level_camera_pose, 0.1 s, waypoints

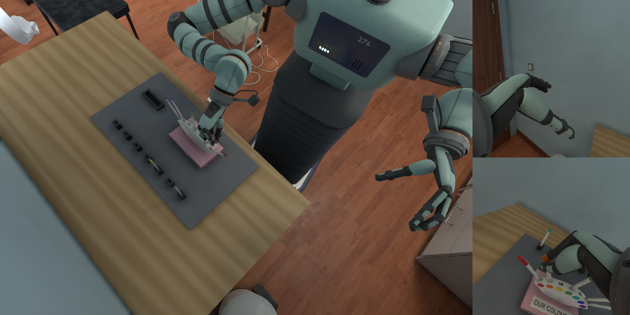R -13 672 332, 13 95 -29, -78 -8 -62, 0, tips 13 29 105, 14 45 106, 5 34 57. L 314 435 114, -76 54 -36, -19 35 92, 81, tips 13 10 103, 18 -89 104, 3 -89 105. Base. Camera 829, 7 92 39, 100 -8 0
R497668333513595471422492438000t500500500i500500500m500500500 L579609279424554464481535592081t500500500i500500500m500500500 B500500500

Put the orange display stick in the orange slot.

R497668333513595471422492437000t500497499i499503500 L578609278424554464481535592081 B500501500
